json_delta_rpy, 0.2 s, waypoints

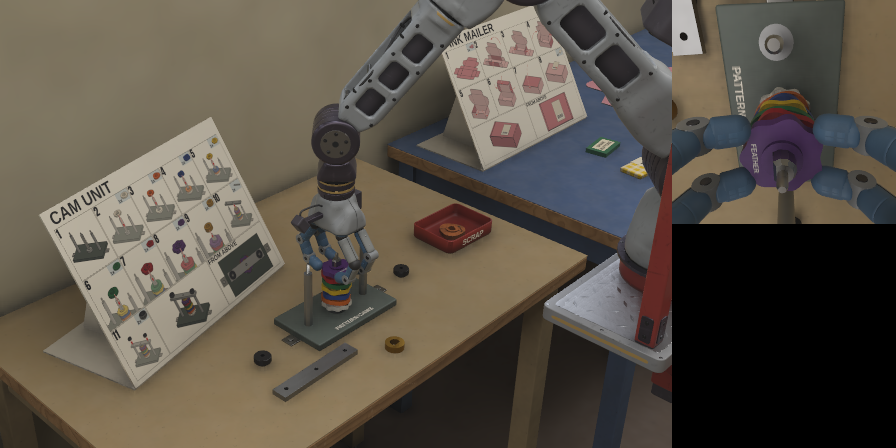R 688 376 866, -1 0 -100, 100 0 -1, 35, tips 19 -26 130, 18 25 130, -18 25 130, -18 -26 130. Base. Camera -291 1374 1746, 61 -62 -49, -71 -70 1

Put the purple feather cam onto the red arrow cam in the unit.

{"arm": {"position": {"x": -0.2, "y": 0.0, "z": -0.7}, "grip": 0.30, "thumb": {"thumb_x": 0.0, "thumb_y": -2.5, "thumb_z": 0.0}, "index": {"index_x": 0.0, "index_y": 2.0, "index_z": 0.0}, "middle": {"middle_x": 0.0, "middle_y": 2.0, "middle_z": 0.0}, "ring": {"ring_x": 0.0, "ring_y": -1.5, "ring_z": 0.0}}}
